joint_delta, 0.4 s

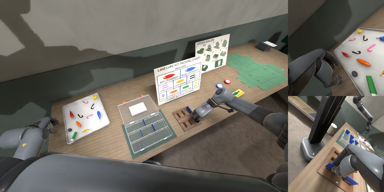R joints 39 60 -72 55 -57 77 45, 460 -334 46, -1 0 -100, -51 86 1, 0, tips 17 39 123, 24 52 125, 6 52 124, -13 40 64. L joints -43 26 24 117 30 -46 15, 282 572 98, 4 2 -100, -87 -50 -4, 34, tips 17 -21 123, 26 -72 124, 6 -72 124, -13 -40 66. Torso joints 803. Base. Head 6 54. Camera 123 8 728, 58 6 -81, 10 -99 0

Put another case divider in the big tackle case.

R504564515613497493561500t502515494i499491497m500494497r500500495 L500500500500501501500501t500500500i500500500m500500500r500500500 B500500500
